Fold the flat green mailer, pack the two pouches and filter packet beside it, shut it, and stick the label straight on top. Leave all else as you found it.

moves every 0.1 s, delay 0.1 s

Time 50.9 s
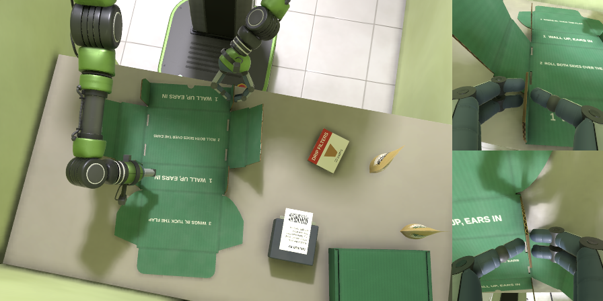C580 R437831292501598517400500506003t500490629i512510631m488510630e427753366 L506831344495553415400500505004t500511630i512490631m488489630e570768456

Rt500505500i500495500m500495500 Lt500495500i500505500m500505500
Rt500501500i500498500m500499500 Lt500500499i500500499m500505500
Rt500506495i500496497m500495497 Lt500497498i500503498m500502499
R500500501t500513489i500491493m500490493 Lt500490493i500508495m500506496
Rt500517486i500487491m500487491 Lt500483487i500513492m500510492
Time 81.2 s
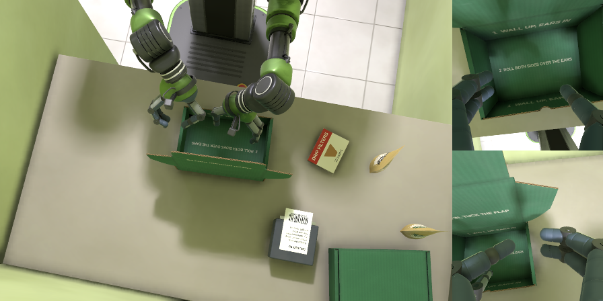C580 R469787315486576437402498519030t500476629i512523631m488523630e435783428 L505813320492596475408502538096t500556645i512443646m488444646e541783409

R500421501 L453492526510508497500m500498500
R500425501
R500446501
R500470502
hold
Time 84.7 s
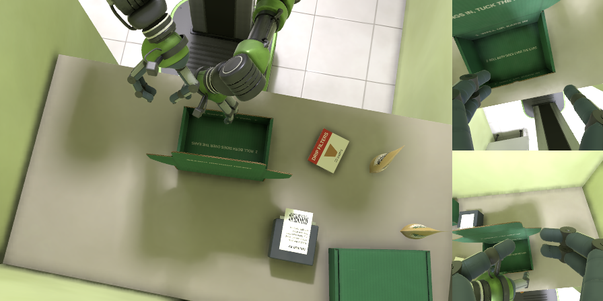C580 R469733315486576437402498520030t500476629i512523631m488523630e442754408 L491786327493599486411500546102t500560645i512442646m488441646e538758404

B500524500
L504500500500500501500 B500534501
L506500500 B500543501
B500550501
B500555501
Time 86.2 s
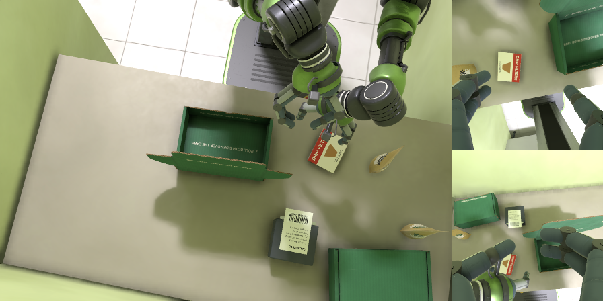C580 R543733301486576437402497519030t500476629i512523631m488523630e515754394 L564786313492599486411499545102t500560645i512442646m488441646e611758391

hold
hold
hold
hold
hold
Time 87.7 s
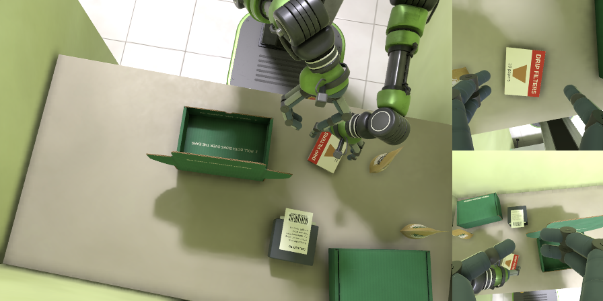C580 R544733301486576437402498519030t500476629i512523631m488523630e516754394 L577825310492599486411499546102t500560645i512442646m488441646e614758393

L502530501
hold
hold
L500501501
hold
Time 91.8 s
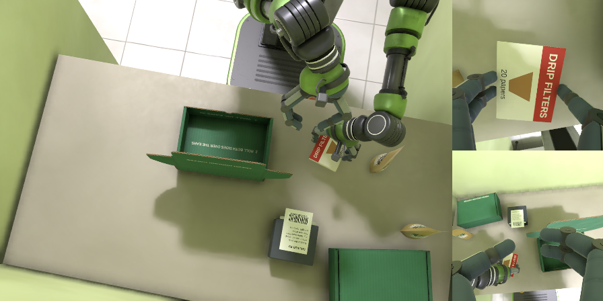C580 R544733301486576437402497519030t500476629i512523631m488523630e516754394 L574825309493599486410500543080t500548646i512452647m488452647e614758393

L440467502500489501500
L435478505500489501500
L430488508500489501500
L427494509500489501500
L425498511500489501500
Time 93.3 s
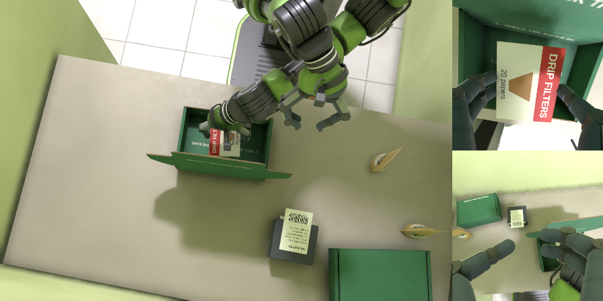C580 R543733301486576437402498519030t500476629i512523631m488523630e516754394 L500812314498599485400499503080t500548646i512452647m488452647e586750376

hold
hold
hold
L501500500
hold
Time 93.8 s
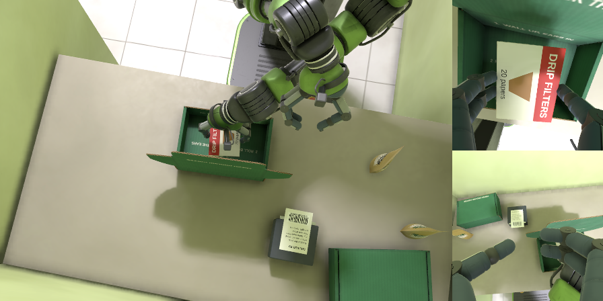C580 R543733301486576437402498519030t500476629i512523631m488523630e516754394 L501812314498599485400498503080t500548646i512452647m488452647e586750376

hold
hold
L501518501
L500537501
L501552501
L500555501
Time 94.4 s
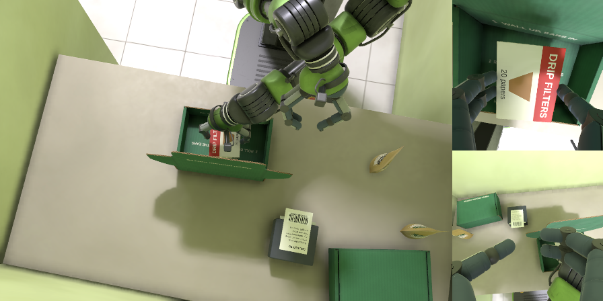C580 R543733301486576437402498519030t500476629i512523631m488523630e516754394 L501819314498599485400498503080t500548646i512452647m488452647e585749375

L501550501
L501542502
L501534502
L501527501t500494500i500506500m500505500
L501517501t500498500i500502500m500502500
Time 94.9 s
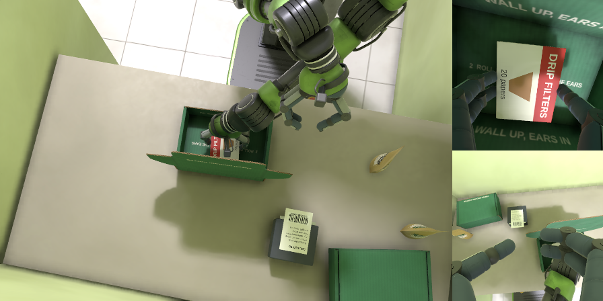C580 R543733301486576437402498519030t500476629i512523631m488523630e516754394 L501838314498599485400499503080t500548646i512452647m488452647e579746371

Lt500501500i500499500m500499500
Lt500502500i500498500m500498500
Lt500503500i500497500m500496500
Lt500504500i500495500m500495500
Lt500510500i500491500m500488500
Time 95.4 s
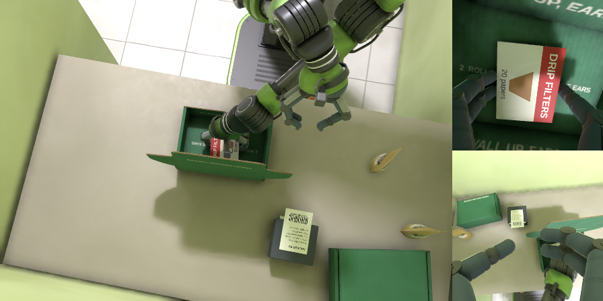C580 R543733301486576437402498519030t500476629i512523631m488523630e516754394 L500841314498599485400499503085t500552646i512449647m488450646e578745370

Lt500508500m500486500
Lm500486500
Lm500489499
hold
hold
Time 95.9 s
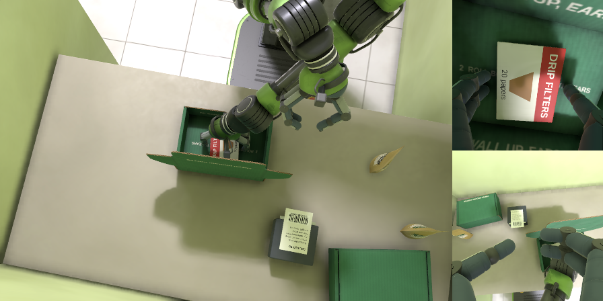C580 R543733301486576437402498519030t500476629i512523631m488523630e516754394 L500841314498599485400499503104t500560646i512441647m488436647e578745370

Lm500499499
Lm500501500
L501496501m500502500
L500481501m500504500
L500462500m500505501
L500448501m500505501
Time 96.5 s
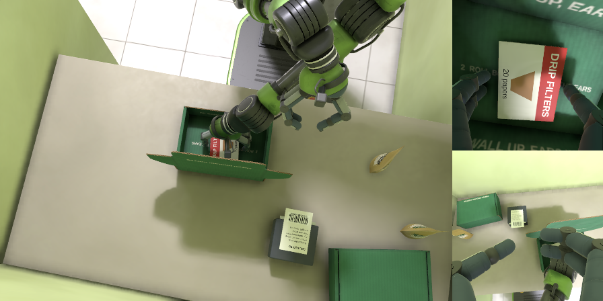C580 R543733301486576437402498519030t500476629i512523631m488523630e516754394 L500838314498599485400498503104t500560646i512441647m488437646e581747372

L501442501
L502440501
L501443501
L501459501
L501477501
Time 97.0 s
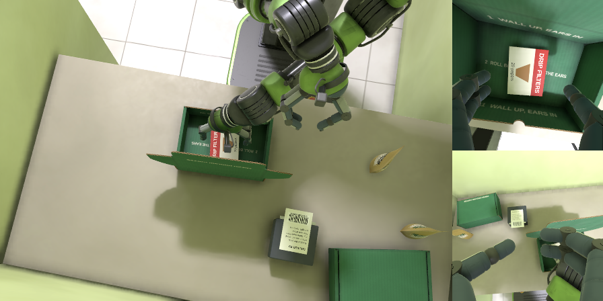C580 R543733301486576437402498519030t500476629i512523631m488523630e516754394 L501816314497599484400498503102t500560646i512441647m488440647e586750376

hold
hold
hold
hold
L524498497498503499500t500492500i500508500m500508500
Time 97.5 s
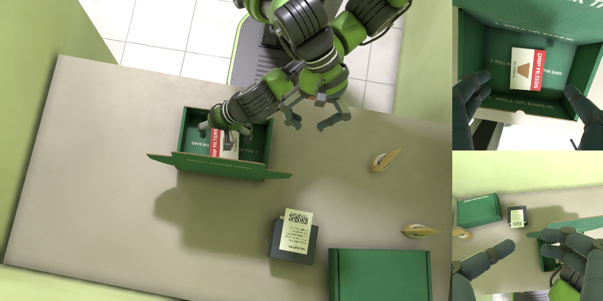C580 R543733301486576437402498519030t500476629i512523631m488523630e516754394 L501812314498599485400498503102t500560646i512441647m488440647e586750376

L548496494497506498500t500488500i500512500m500511500
L567495491496508498500t500488500i500512500m500511500
L574494490496509497500t500488497i500512496m500511498
L576494490496510497500t500488491i500512491m500512493
L576494490496510497500t500487487i500513486m500512489
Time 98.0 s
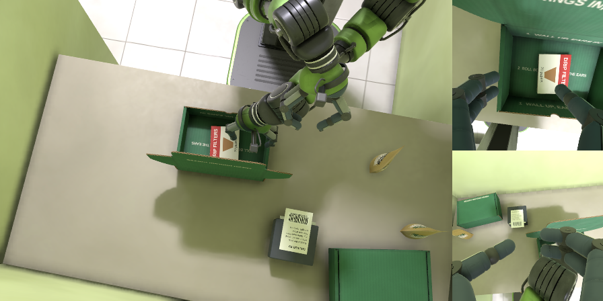C580 R543733301486576437402498519030t500476629i512523631m488523630e516754394 L525810310499598480401502513068t500543643i512459643m488457645e600755383

L575494490496510497500t500488487i500512488m500513486
L575494490496510496500t500489491i500511492m500511490
L575494490495510496500t500494495i500503496m500509494
L575494490495509496500i500502499m500502498
L575494490495509496500i500501499m500501499
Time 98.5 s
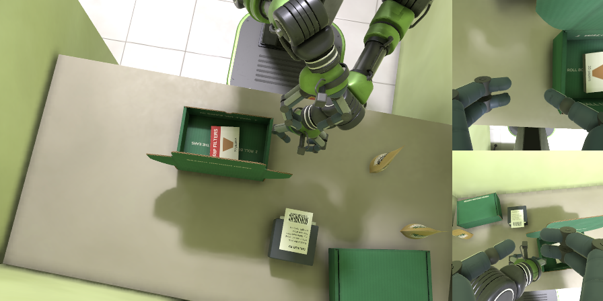C580 R543733301486576437402498519030t500476629i512523631m488523630e516754394 L555808307500597474404507527040t500529629i512472631m488472631e612758393

L575494490496509496500t500497499i500503499m500502499
L575494490496510496500t500498500i500503500m500503500
L575494490496510496500i500501500m500502500
L575494490496510496500t500501500m500500501
L575494489496509496500t500500501i500501500m500501500
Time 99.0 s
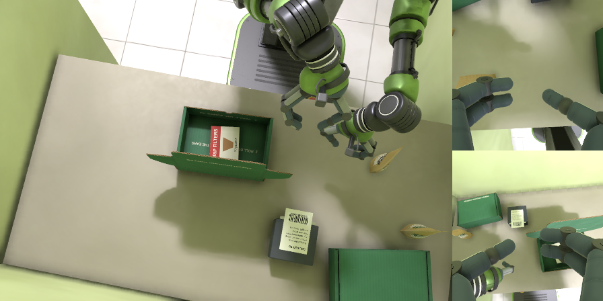C580 R543733301486576437402498519030t500476629i512523631m488523630e516754394 L586805303500595469409513540036t500527629i512474630m488474631e615758398

L575494489496509496500
L573496490496509496500
L558506492496507497500
L541515495497505497500
L522516498
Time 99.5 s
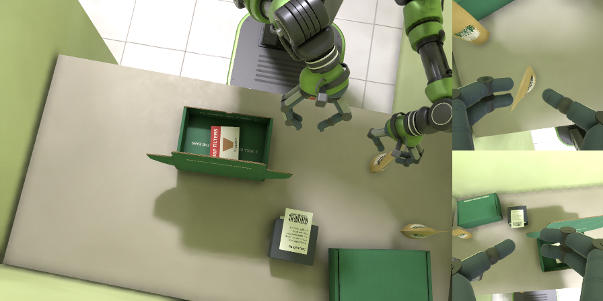C580 R544733301486576437402498519030t500476629i512523631m488523630e516754394 L612806299499593464415518549035t500527630i512475630m488475631e616758396

hold
hold
hold
hold
hold
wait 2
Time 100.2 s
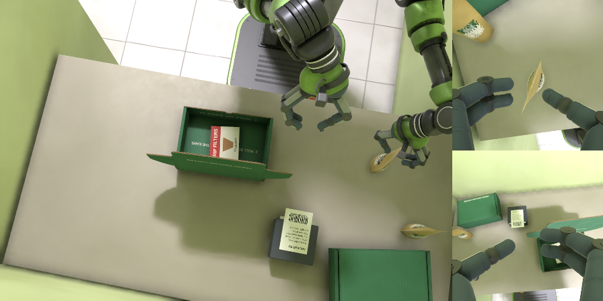C580 R544733301486576437402497519030t500476629i512523631m488523630e516754394 L615809299500593463415520549035t500527630i512475630m488475631e616758396

L499499500
hold
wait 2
L500512501
L499525501
L499536501
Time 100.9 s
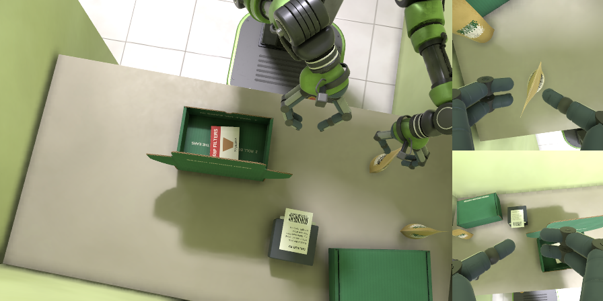C580 R544733301486576437402498519030t500476629i512523631m488523630e516754394 L615811299500593463415520549035t500527630i512475630m488475631e616758396

L499537501
L499527501
hold
hold
Lt500495499i500504500m500504500
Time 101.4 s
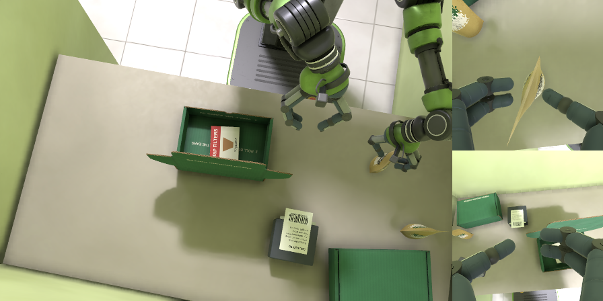C580 R544733300486576437402497519030t500476629i512523631m488523630e516754394 L614822299500593463415520550035t500527630i512475630m488475631e616758396

Lm500505500
L500500501t500495500i500505500m500505500
Lt500495500i500505500m500505500
Lt500495500i500505500m500505500
Lt500495500i500505500m500505500
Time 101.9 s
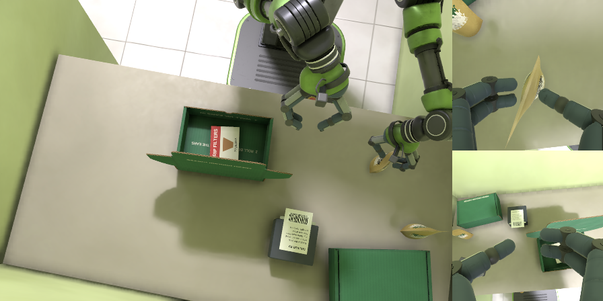C580 R544733301486576437402498519030t500476629i512523631m488523630e516754394 L614822299500593463415520550023t500521629i512481630m488481631e616758396

Lt500495500i500505500m500505500
Lt500495500i500505500m500505500
Lt500495500i500505500m500505500
Lt500495500i500505500m500505500
Lt500495500i500505500m500505500
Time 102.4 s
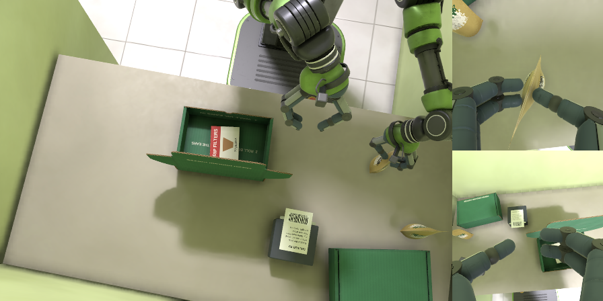C580 R544733301486576437402498519030t500476629i512523631m488523630e516754394 L615822299500593463415520549010t500514629i512487630m488487631e616758396

Lt500495500i500505500m500505500
Lt500495500i500505501m500505500
Lt500495499i500505500m500506499
Lt500496499i500505500m500506499
Lt500499499i500507499m500502499
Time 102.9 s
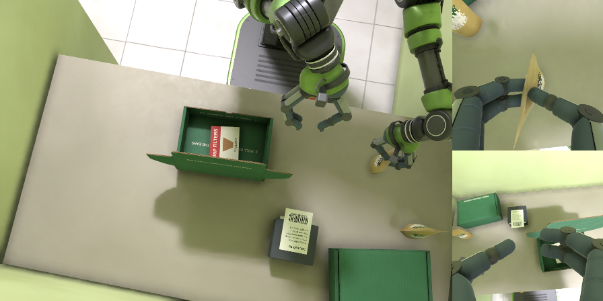C580 R544733301486576437402498519030t500476629i512523631m488523630e516754394 L615822299500593463415520550000t500509630i512492632m488491632e616758396

hold
Lt500496497i500503497m500504497
Lt500493497i500504496m500506497
Lt500492495i500505495m500507496
L500497501t500493496
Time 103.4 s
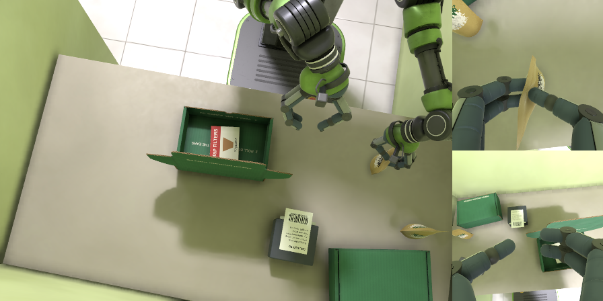C580 R544733301486576437402498519030t500476629i512523631m488523630e516754394 L615822299500593463415520550000t500508629i512493633m488492632e616758396

L499486501
L499475501t500495498
L499466501
L500464502
L500472502
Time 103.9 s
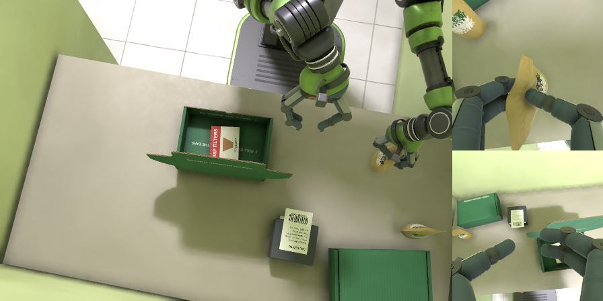C580 R544733301486576437402497519030t500476629i512523631m488523630e516754394 L614815299500593463415520549000t500505627i512491633m488492632e616758396

hold
hold
hold
hold
hold
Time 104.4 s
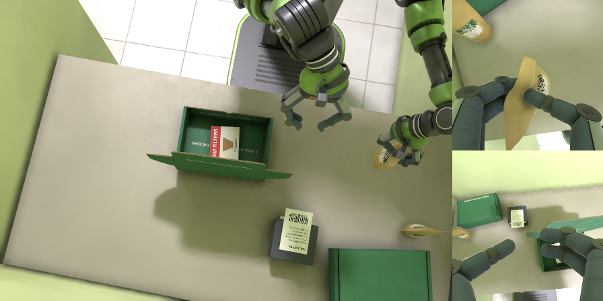C580 R544733301486576437402497519030t500476629i512523631m488523630e516754394 L615809299500593463415520549000t500504626i512492633m488491633e616758396

hold
hold
hold
hold
hold
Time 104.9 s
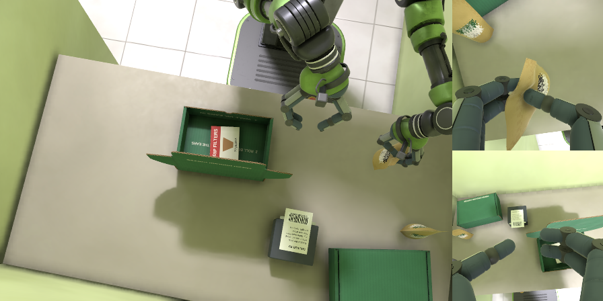C580 R544733301486576437402498519030t500476629i512523631m488523630e516754394 L615809299500593463415520549000t500504626i512493633m488492633e616758396

Lt500499501
hold
hold
hold
hold
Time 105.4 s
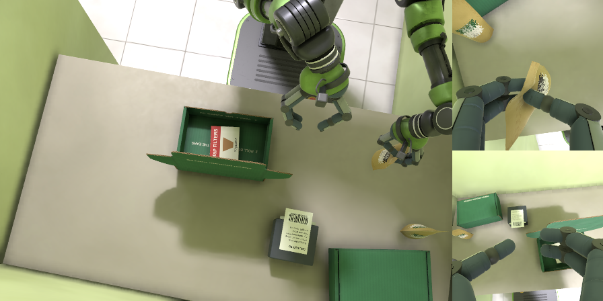C580 R544733301486576437402498519030t500476629i512523631m488523630e516754394 L615809299500593463415520549000t500504626i512492633m488492633e616758396

hold
hold
hold
hold
hold
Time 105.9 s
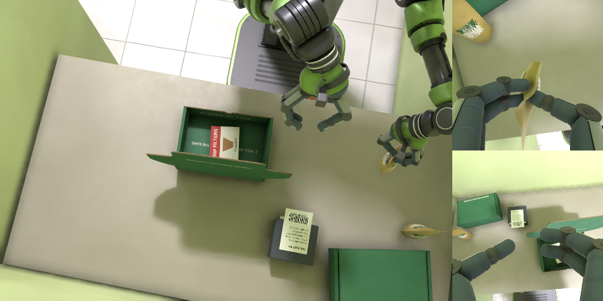C580 R544733301486576437402498519030t500476629i512523631m488523630e516754394 L615809299500593463415520549000t500505628i512494631m488492632e616758396

hold
hold
hold
hold
hold
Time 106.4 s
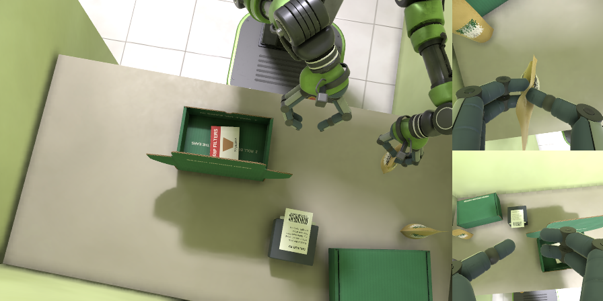C580 R544733301486576437402498519030t500476629i512523631m488523630e516754394 L615809299500593463415520549000t500507628i512493632m488493631e616758396

hold
hold
hold
hold
hold
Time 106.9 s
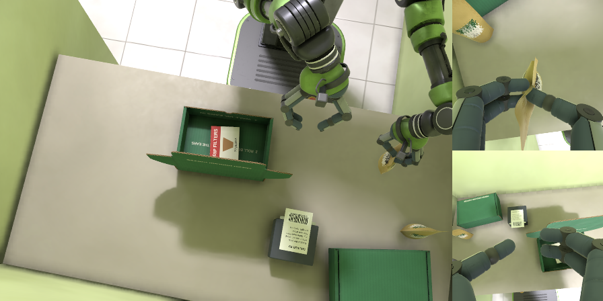C580 R544733301486576437402498519030t500476629i512523631m488523630e516754394 L615809299500593463415520549000t500507629i512493632m488493631e616758396

hold
Lt500495497
hold
hold
hold
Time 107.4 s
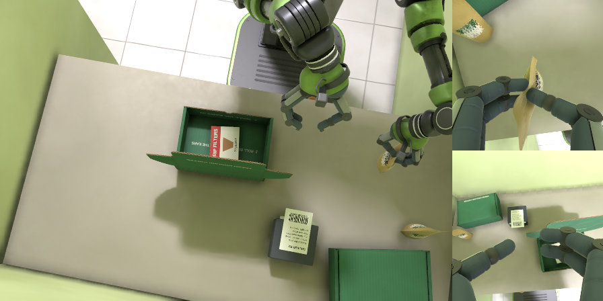C580 R544733301486576437402498519030t500476629i512523631m488523630e516754394 L615809299500593463415520549000t500507629i512493632m488493632e616758396

hold
hold
R499480502 L476494503501498502500
R499464502 L452489506502496504500
R499464501 L433484509502495505500
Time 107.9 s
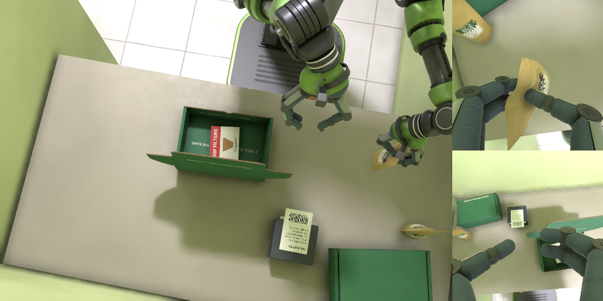C580 R544730301486576437402498519030t500476629i512523631m488523630e517753390 L611809299500593464415519549000t500505626i512492633m488491633e616758397

L426483510502494505500
L424482511502494506500
L424482511502494506500
L424482511502494507500
L424483511502494506500
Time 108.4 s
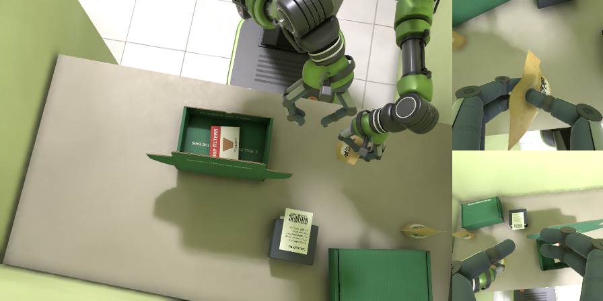C580 R543723301486576437402498519030t500476629i512523631m488523630e518751386 L582802302497594466410512542000t500505627i512492633m488492632e615758398

L424484511502494507500
R500499501 L423486510502494507500
L423489510502494507500
L423491510502494506500t500498501
L423494511502494506500
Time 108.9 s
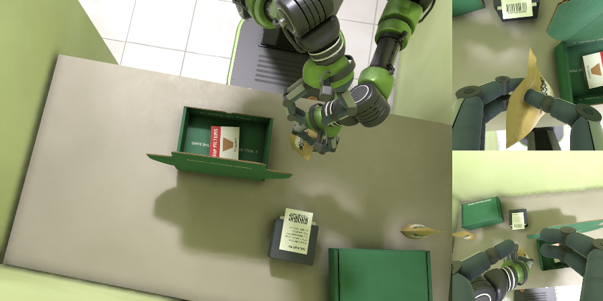C580 R543723301486576437402497519030t500476629i512523631m488523630e518751386 L551797305492594468406503534000t500504626i512492633m488492633e611758391

L423496511502494506500
L422497511502494507500
L423498511502494507500
L423498511502494506500
L423499511502494506500
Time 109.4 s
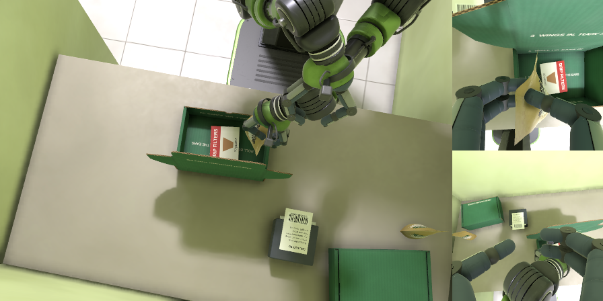C580 R543723301486576437402498519030t500476629i512523631m488523630e518751386 L522796308488595470404496526000t500504626i512492633m488492633e602756385

L422499510502494506500
L427499510502494506500
L447498508
L471498505501498503500
hold
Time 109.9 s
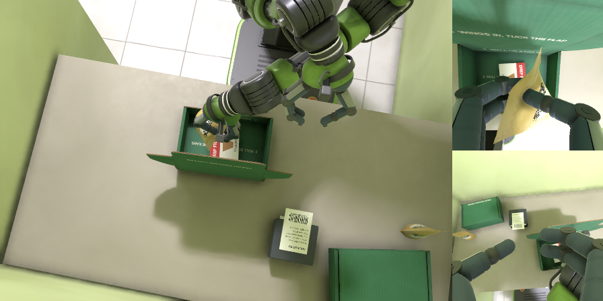C580 R543723301486576437402498519030t500476629i512523631m488523630e518751386 L491796311483594471402488517000t500503625i512491633m488492633e585750377

hold
hold
hold
hold
L501500501
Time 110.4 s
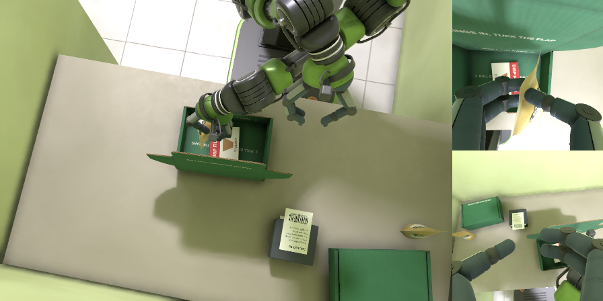C580 R543723301486576437402498519030t500476629i512523631m488523630e518751386 L490796311482594472402487517000t500505628i512492632m488492632e585750377

hold
hold
R501499502 Lt500495497
hold
hold
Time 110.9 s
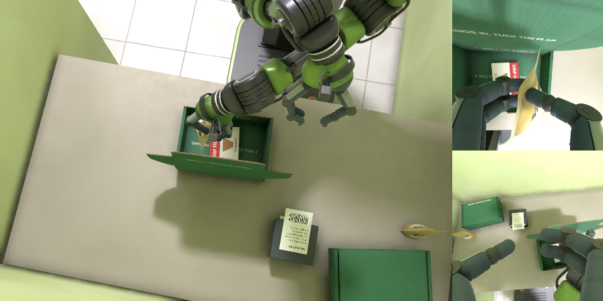C580 R543723301486576437402498519030t500476629i512523631m488523630e518751386 L490796311482594472402487517000t500506629i512493632m488493631e585750377

hold
hold
hold
hold
L494512502
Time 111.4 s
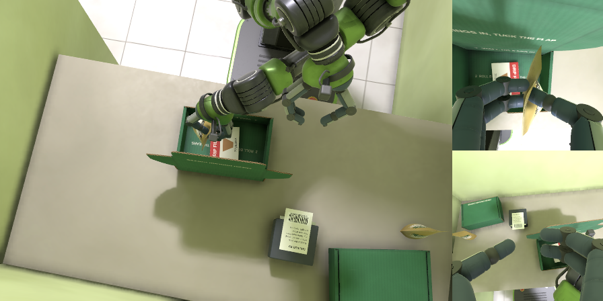C580 R543723301486576437402498519030t500476629i512523631m488523630e518751386 L490796311482594472402487517000t500507629i512493631m488493631e585750377

L487525503
L481534504
L479535504500500501500
L480533504
L483531504500501502500
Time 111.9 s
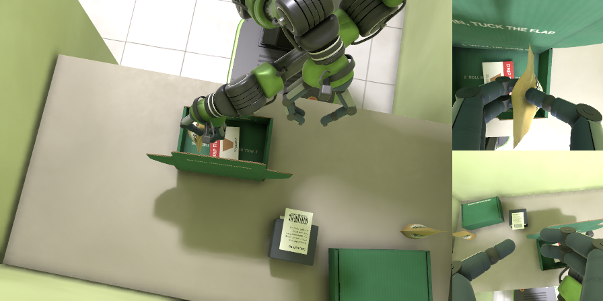C580 R543723301486576437402498519030t500476629i512523631m488523630e518751386 L484807312482594472402487517000t500506628i512493632m488493632e580747375

L488528504500501503500
L492528503500501504500
L495527502500501504500t500497499
L499525501500502505500
L512519499501503508500
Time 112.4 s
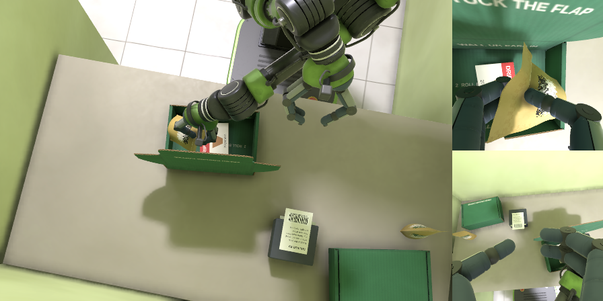C580 R543723301486576437402498519030t500476629i512523631m488523630e518751386 L479817313478594472403483518000t500505627i512493632m488492632e577745373

L526513497502503511500
L537511495502504513500
L541511494502504514500
L541514495502505515500
L539517495502505515500
